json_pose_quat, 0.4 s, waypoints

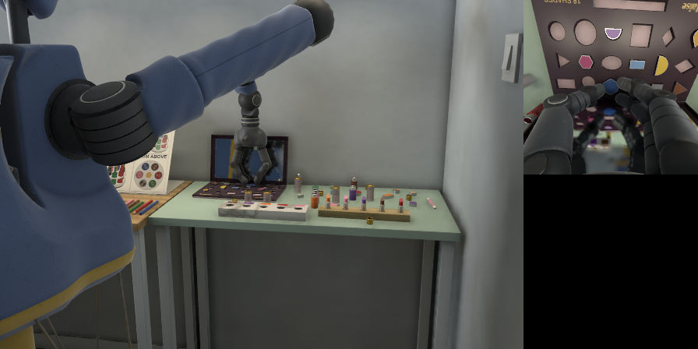R 822 -57 41, 0 0 -100, -27 96 0, 18, tips 0 -21 177, 15 19 178, -15 19 178. Base. Camera -599 -966 459, 83 51 -24, 52 -86 -1
{"arm": {"position": [0.822, -0.057, 0.041], "rotation": [0.001, 0.136, -0.991, -0.001], "gripper": 0.018, "thumb": [0.000, -0.021, 0.177], "index": [0.015, 0.019, 0.178], "middle": [-0.015, 0.019, 0.178]}, "base": [0.000, 0.000, 0.000]}

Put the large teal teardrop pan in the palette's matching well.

{"arm": {"position": [0.800, -0.119, 0.070], "rotation": [0.003, -0.028, -1.000, -0.003], "gripper": 0.012, "thumb": [0.000, -0.016, 0.176], "index": [0.015, 0.016, 0.177], "middle": [-0.015, 0.017, 0.178]}}
